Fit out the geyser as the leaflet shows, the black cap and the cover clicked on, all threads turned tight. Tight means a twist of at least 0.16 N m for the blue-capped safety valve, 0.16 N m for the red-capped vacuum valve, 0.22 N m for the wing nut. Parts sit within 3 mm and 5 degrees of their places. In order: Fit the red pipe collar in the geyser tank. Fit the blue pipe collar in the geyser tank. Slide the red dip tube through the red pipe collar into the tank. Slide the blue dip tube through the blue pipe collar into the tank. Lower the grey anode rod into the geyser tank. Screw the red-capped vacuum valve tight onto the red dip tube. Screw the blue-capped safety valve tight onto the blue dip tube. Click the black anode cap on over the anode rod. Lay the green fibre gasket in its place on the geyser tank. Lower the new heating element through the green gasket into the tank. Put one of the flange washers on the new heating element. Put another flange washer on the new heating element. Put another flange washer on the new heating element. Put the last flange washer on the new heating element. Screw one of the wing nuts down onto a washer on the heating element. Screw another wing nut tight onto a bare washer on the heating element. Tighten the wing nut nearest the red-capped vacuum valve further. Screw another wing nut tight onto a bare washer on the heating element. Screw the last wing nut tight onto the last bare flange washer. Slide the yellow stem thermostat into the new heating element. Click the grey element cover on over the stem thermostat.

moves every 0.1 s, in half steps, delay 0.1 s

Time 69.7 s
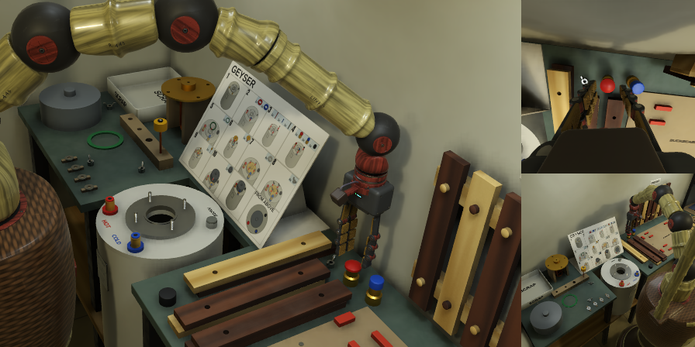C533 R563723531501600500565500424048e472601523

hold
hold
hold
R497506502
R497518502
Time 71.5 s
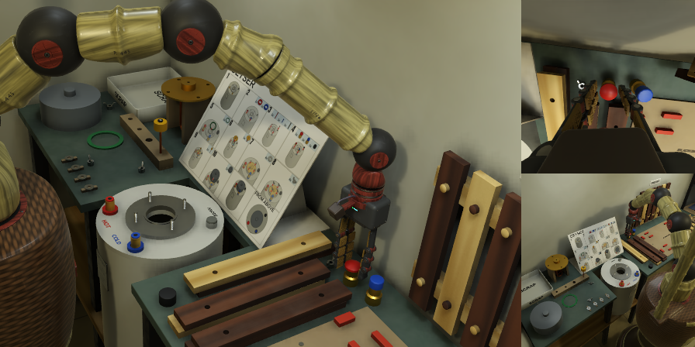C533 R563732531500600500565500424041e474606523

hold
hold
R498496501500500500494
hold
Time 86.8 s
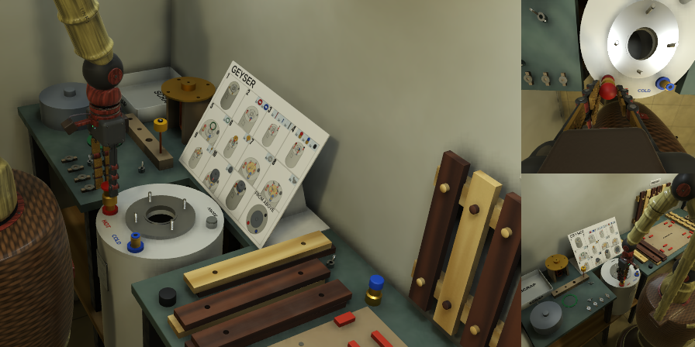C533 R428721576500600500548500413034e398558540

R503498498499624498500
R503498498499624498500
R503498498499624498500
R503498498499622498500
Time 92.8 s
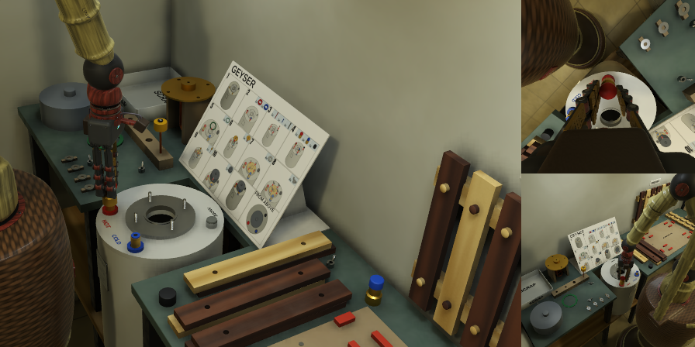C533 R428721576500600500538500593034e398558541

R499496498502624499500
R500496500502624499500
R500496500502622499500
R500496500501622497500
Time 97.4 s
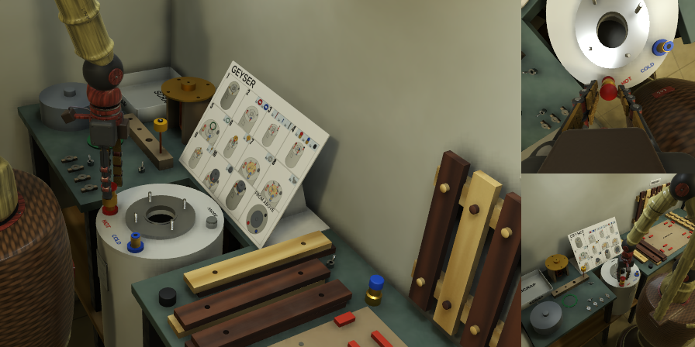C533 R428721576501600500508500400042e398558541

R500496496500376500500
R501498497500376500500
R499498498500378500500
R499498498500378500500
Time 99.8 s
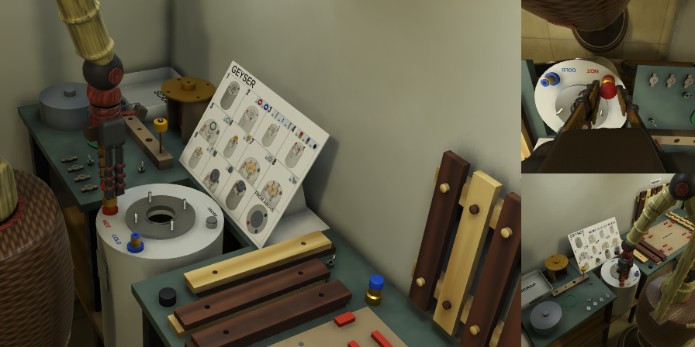C533 R428721576501600500443500582034e399558541

R498498497500610500500
R498498497500624500500
R499498498500624500500
R499498498500624500500
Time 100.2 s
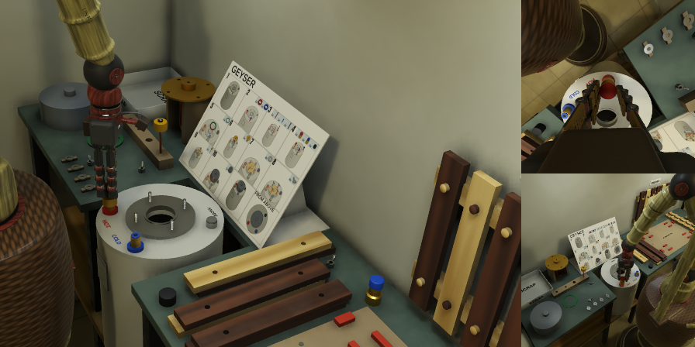C533 R428721576500600500517500599034e399558541

R499498498502624499500
R499498498500624500500
R500498500500624500500
R500498500501624497500
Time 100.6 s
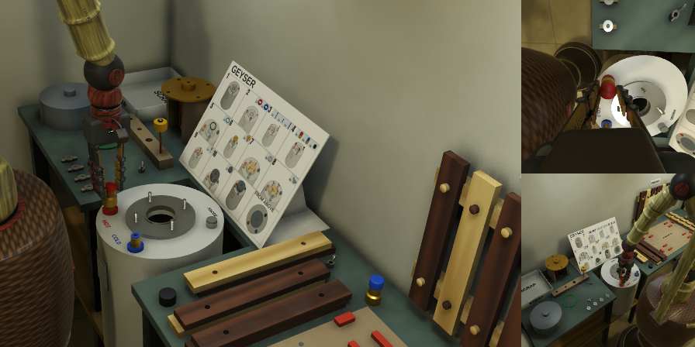C533 R428721576500600500587500549034e399558541

R500498500501622497500
R501498502502622499500
R501498502502624499500
R503498501501624497500
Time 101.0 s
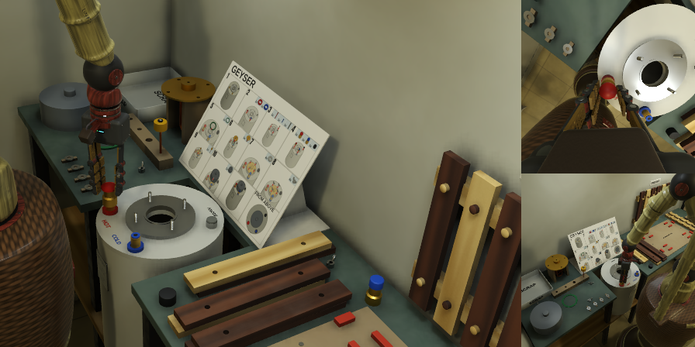C533 R428721576500600500593500462034e399558541

R503498501501624497500
R503498501501624497500
R503498501499624498500
R504498500499622498500
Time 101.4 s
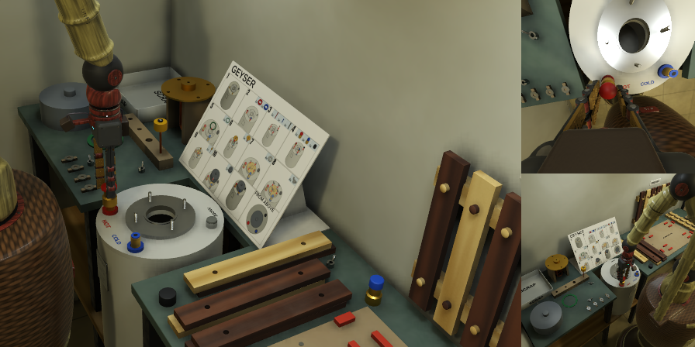C533 R428722576500600500517501401034e399558541

R504498500499622498500
R503498498499624498500
R503498498499624498500
R503498498499624498500
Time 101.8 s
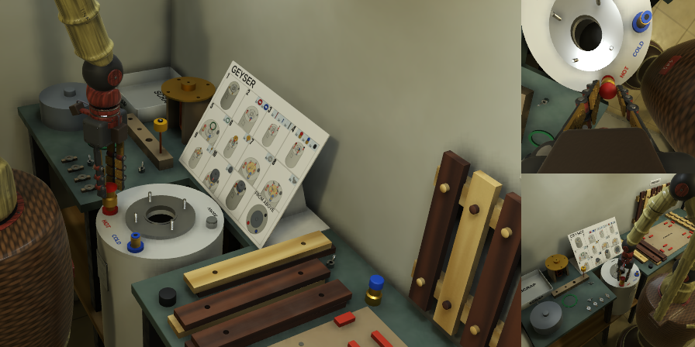C533 R428722576500600501434500425034e399558541

R503498498499624498500
R502496496499622498500
R502496496499622498500
R502496496499624498500
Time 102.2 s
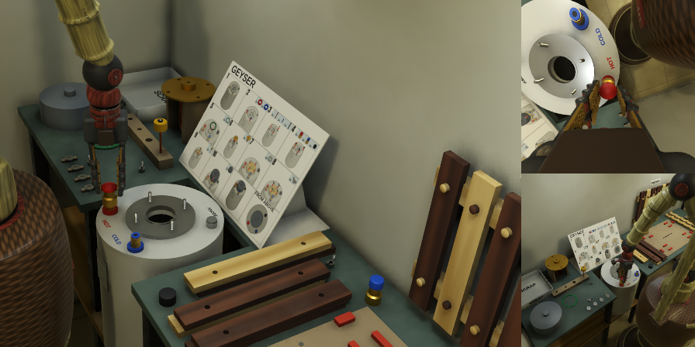C533 R428722576500600500400500493034e399558541

R502496496499598498500
R500496496499550498500
hold
hold
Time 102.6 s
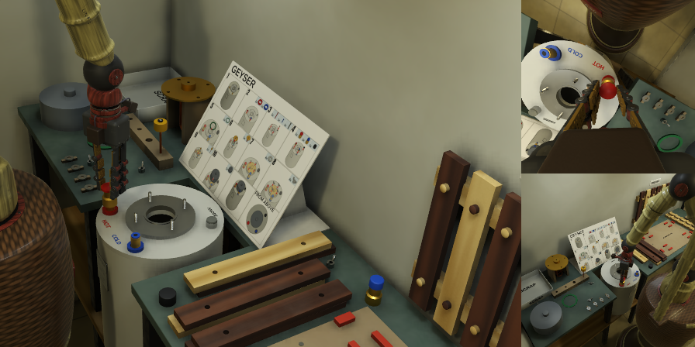C533 R428722576500600500412500547034e399558541

hold
R500496496500498500510
R500496496500498500508
hold
hold
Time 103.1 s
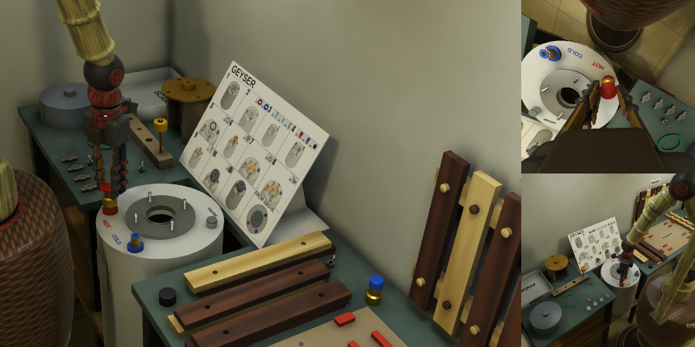C533 R428722576500600500412500547034e399558541

hold
hold
hold
hold
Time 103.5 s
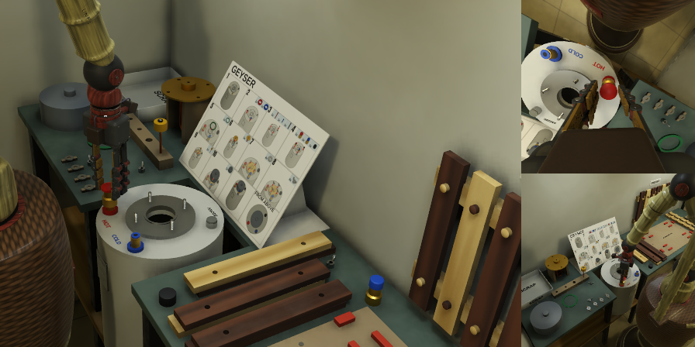C533 R428722576500600500412500547042e399558541

R501498497500474500500
R501498497500430500500
R499498498500396500500
R499496498500384500500
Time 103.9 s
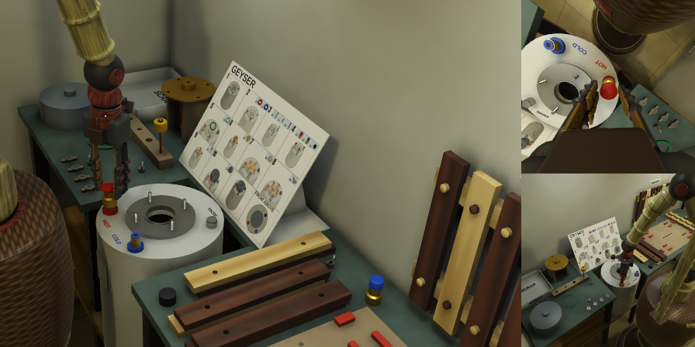C533 R428722576500600500401500516042e399558542

R498496497500382500500
R498496497500382500500
R499498498501382502500
R501498497501382502500
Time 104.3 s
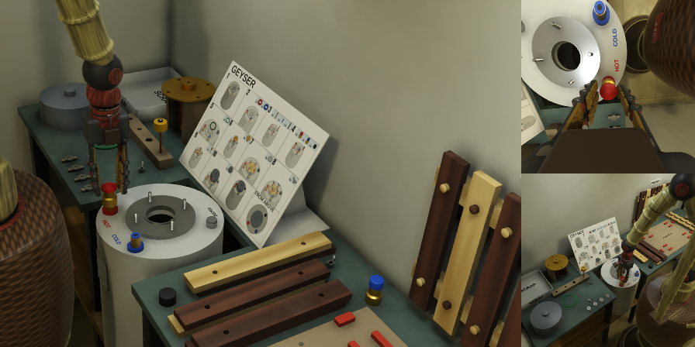C533 R428722576501600500423500436042e399558542

R501498497500382500500
R498496497500384500500
R498496497500384500500
R501498497500382500500
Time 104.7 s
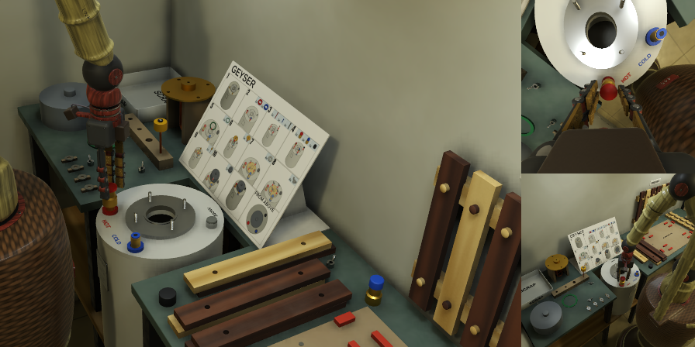C533 R428722576501600500487500401042e399558542

R501498497500382500500
R499498498500382500500
R499496498500408500486
R499496498500454500500
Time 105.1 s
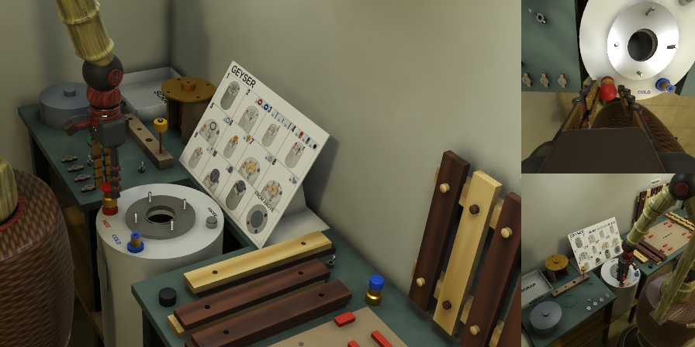C533 R428722576501600500567500425042e399558542

hold
hold
R500498496500500500500
hold
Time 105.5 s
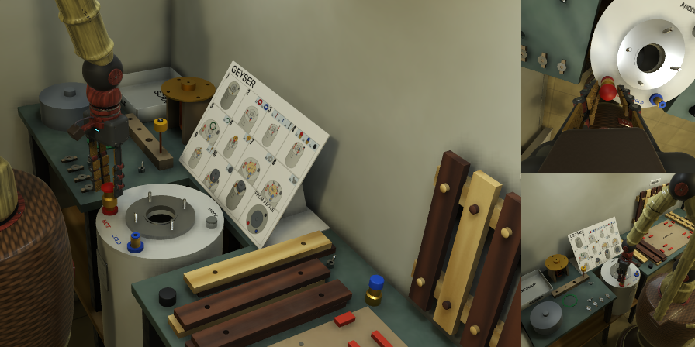C533 R428722576501600500580500440035e399558542

hold
hold
R500498496500500500491
hold
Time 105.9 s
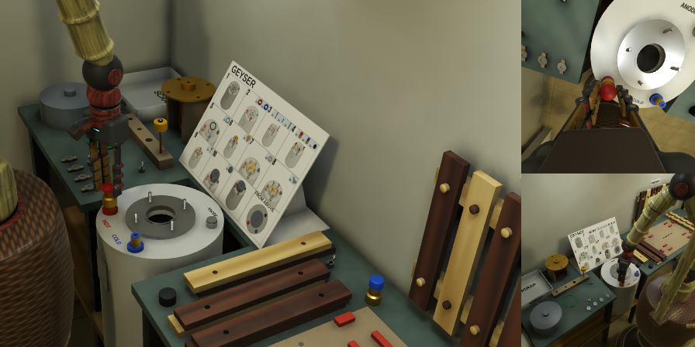C533 R428722576501600500580500441034e399558542

R500498496500526500500
R500498496500570500500
R500498496500604500500
R498498497500616500500
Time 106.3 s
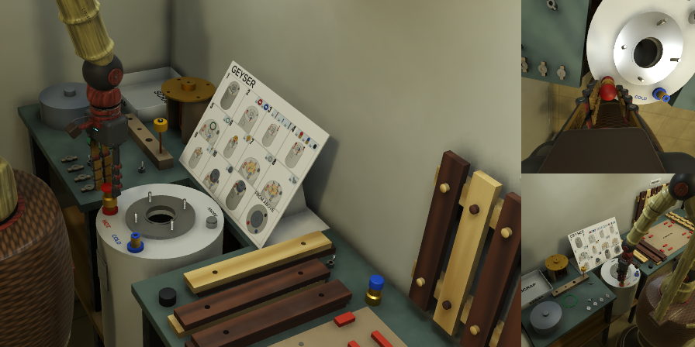C533 R428722576501600500558500418034e399558542

R498498497500618500500
R499498498502618499500
R499498498502618499500
R499498498502616499500
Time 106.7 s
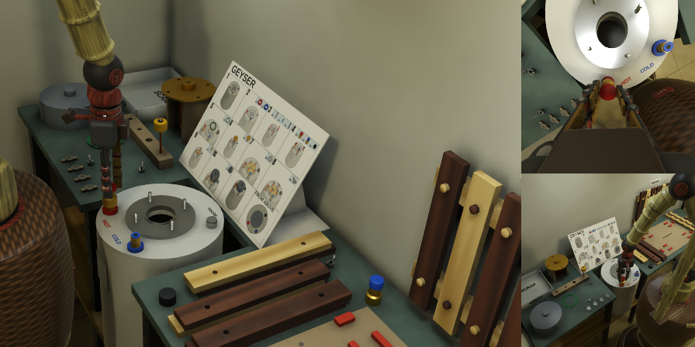C533 R428722576500600500487500401034e399558542

R499498498502616499500
R500498500502618499500
R500498500502594499500
R500498500501548497500
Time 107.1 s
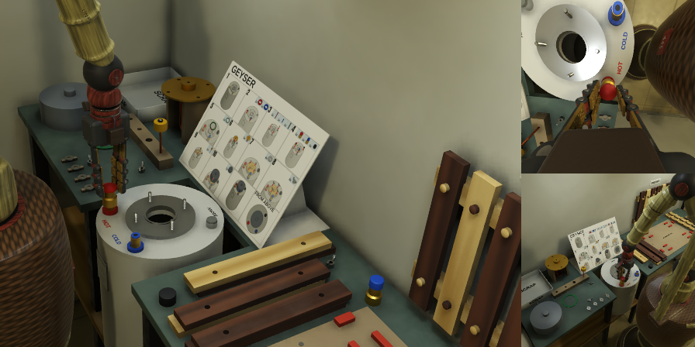C533 R428722576500600500417500444034e399558542

R502498499500516500500
R502498499500506500500
hold
hold
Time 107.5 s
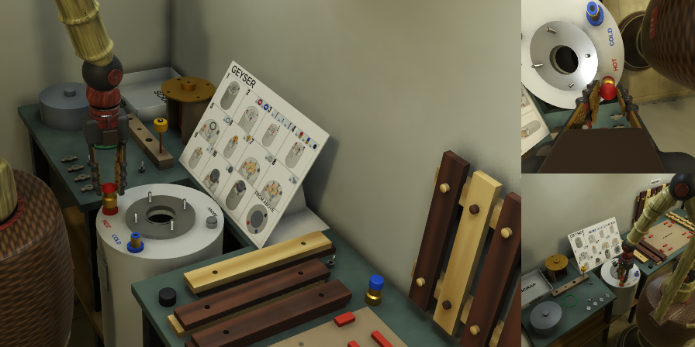C533 R428722576501600500408500461034e399558542

hold
R502498499500504500510
R502498499500504500509
hold
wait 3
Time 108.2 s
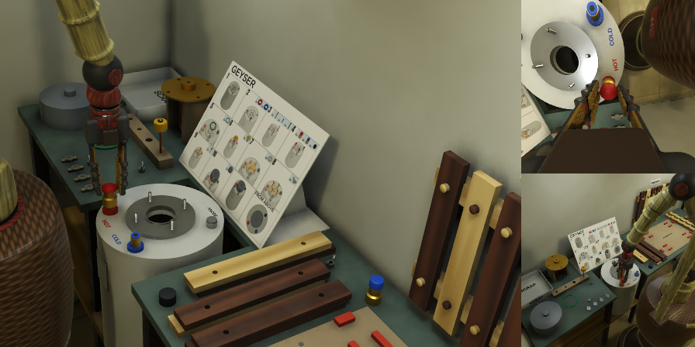C533 R428722576501600500407501462040e399558542

hold
hold
hold
hold
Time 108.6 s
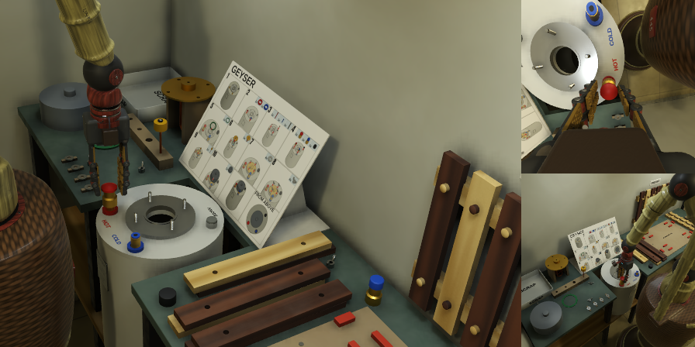C533 R428722576501600500407500463043e399558542

R499476498
R499452498
R502426496502498499500
R508418490500492500500
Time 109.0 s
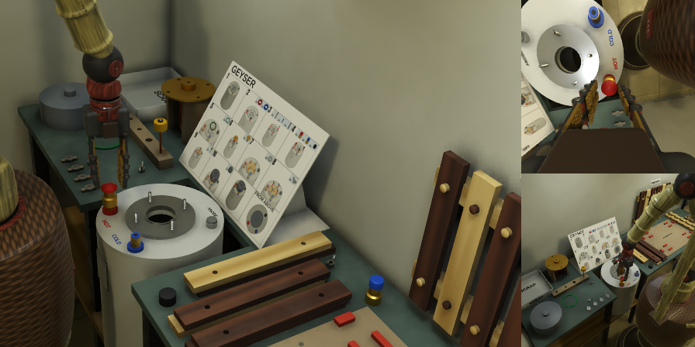C533 R428716576501600500407501463043e396556538

R544434480500482500500
R582462468498472501503
R605484461498470501500
R610494458498472501500
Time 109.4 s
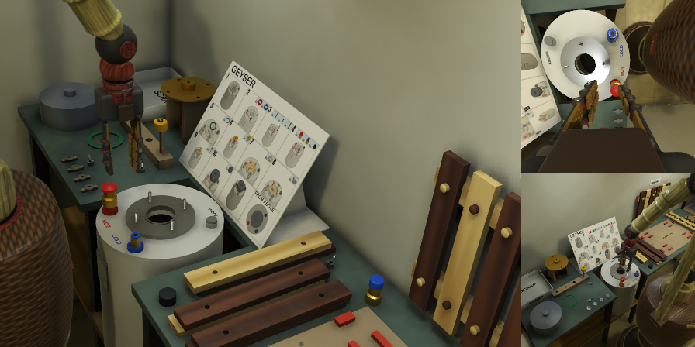C533 R440704572501600500414501449043e392551530

R608498454499474498500
R607500452499474498500
R606502451499476498500
R608504454499476498500
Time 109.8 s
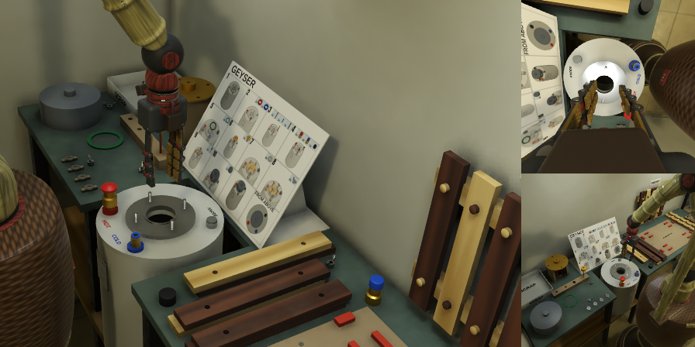C533 R462704562499600500425500434046e403553530

R609504456498476497500
R608506454498478497500
R608506454499478498500
R608506454499478498500
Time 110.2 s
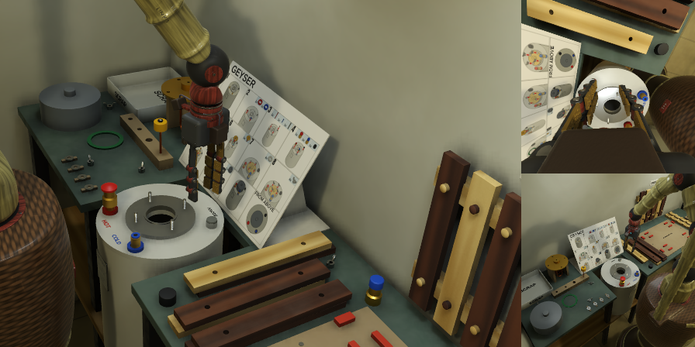C533 R488706552499600500438500422046e421559529

R610506453499478498500
R608506454499476498500
R608506454501476497500
R606506455501478497500
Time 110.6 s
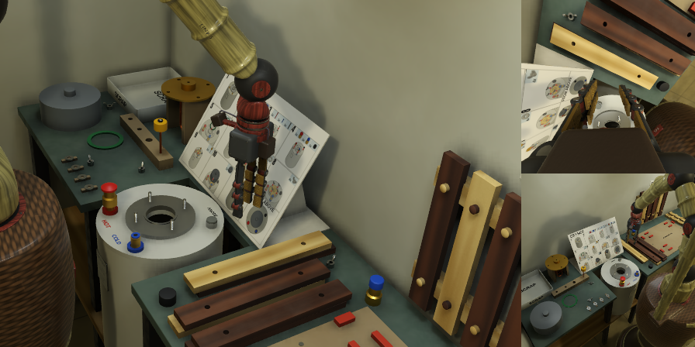C533 R508707544499600500450500413046e432564528

R606508455499478498500
R607508457498478497500
R607510457499478498500
R605510456501478497500
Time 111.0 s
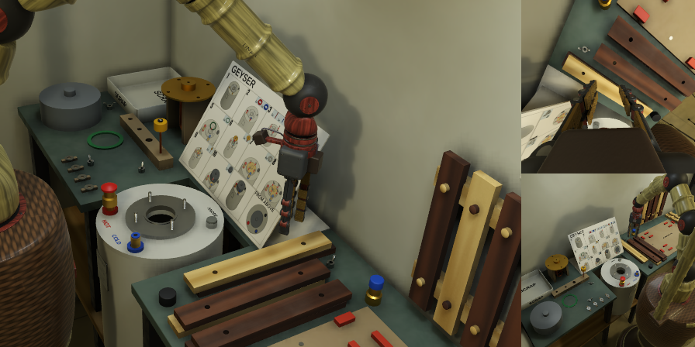C533 R533709534499600500467500406046e450576523

R605512456501476497500
R605512456501476497500
R604516459499476498500
R601520461498476497500
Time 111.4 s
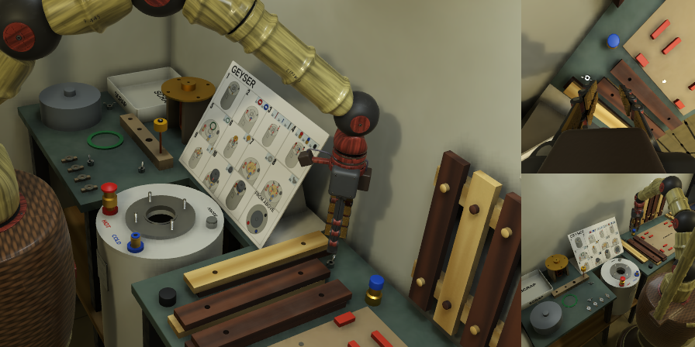C533 R553711525499600501481500402046e461586520

R588524464498478497500
R571524470501480497500
R547522480501486497500
R527518490501490497500
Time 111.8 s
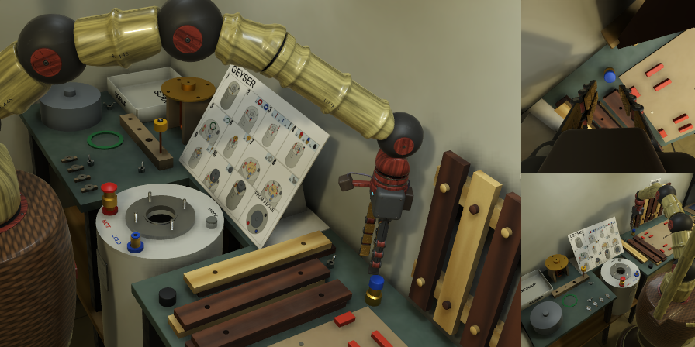C533 R572718518499600500497500400046e475605516

R512510497498494497500
R503506498499496498500
R498504501
hold
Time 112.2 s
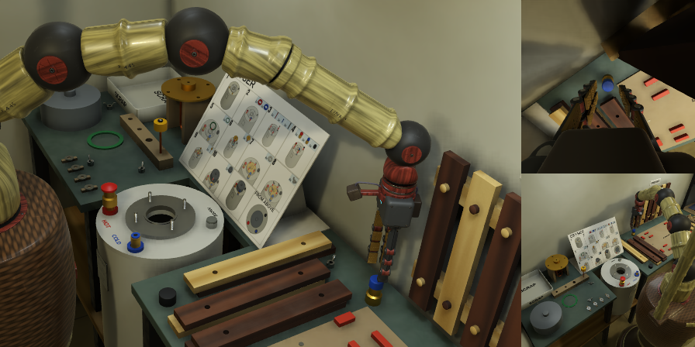C533 R574720517500600500501500400046e477608516

hold
hold
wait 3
R495496503
hold
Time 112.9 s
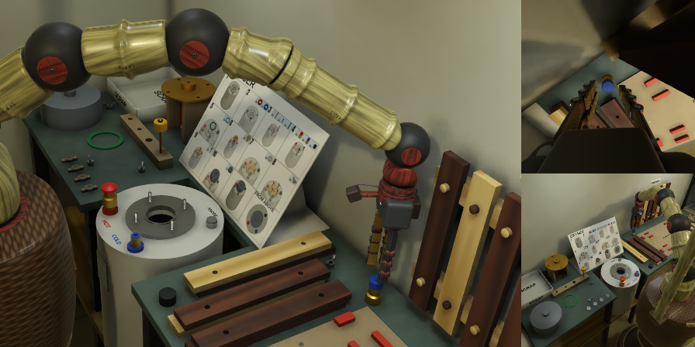C533 R574720517500600500501500400046e477608516

R495496503
hold
hold
R497508499
R497524499
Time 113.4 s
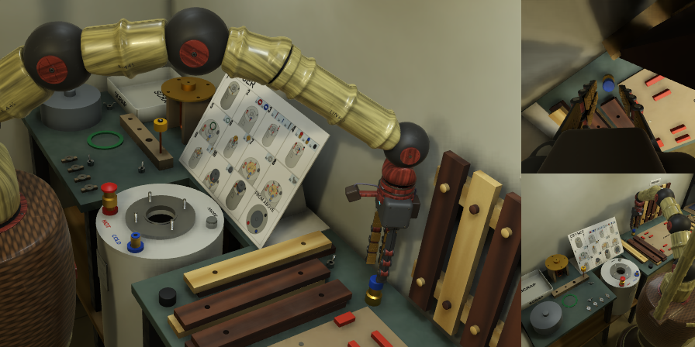C533 R574720518500600500501500400046e477609516

R497536499
R498538501
R496530500
R496518500
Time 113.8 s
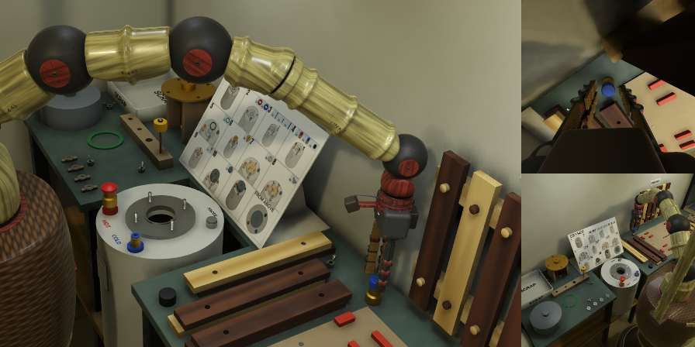C533 R574729517500600500501500400046e479614516

R498504501
hold
hold
R496494500499500498478
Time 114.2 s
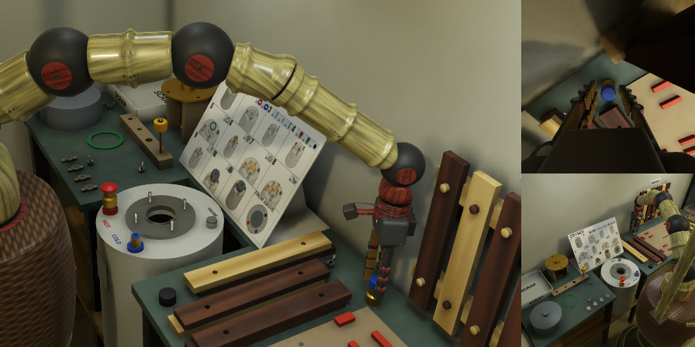C533 R574731517500600500501500400046e479614516

hold
hold
hold
hold
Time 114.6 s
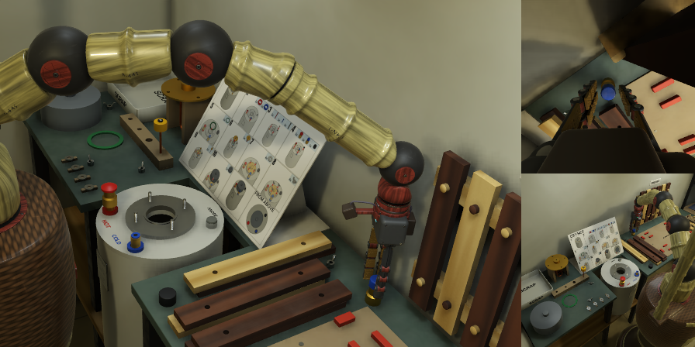C533 R574730517501600500501500400044e479614516

hold
hold
hold
hold
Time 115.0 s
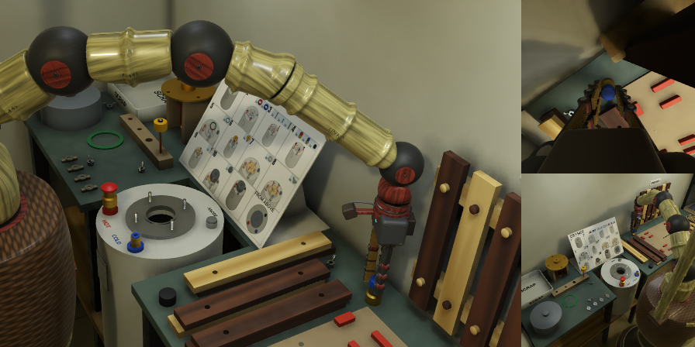C533 R574731517501600500501500400028e479614516

R498496501500500500493
R498496501500500500504
hold
hold
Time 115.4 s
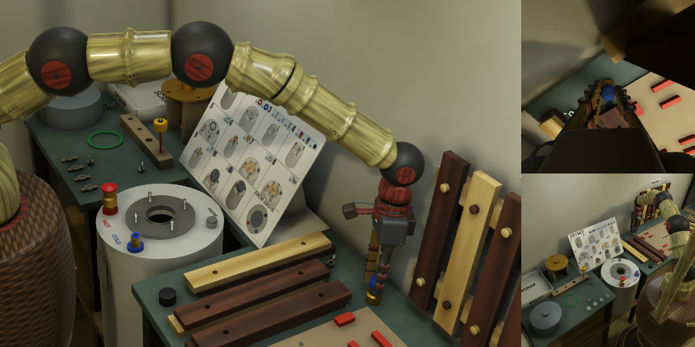C533 R574730517500600500501500400028e479614516

hold
hold
hold
R496476500
R494456501500496500500
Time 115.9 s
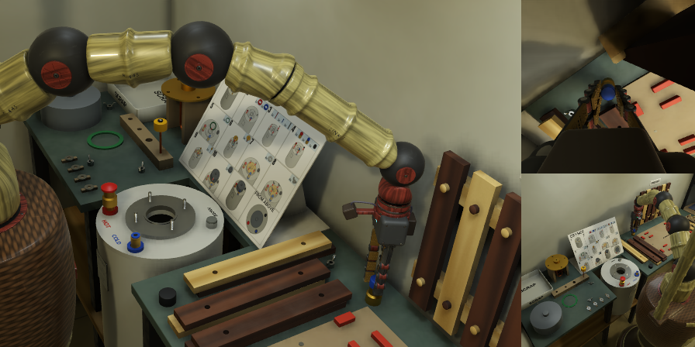C533 R574730517500600500501500400028e479614516

R482436504500476500500
R460436508500452500500
R433444513500430500500
R406460519501418502500
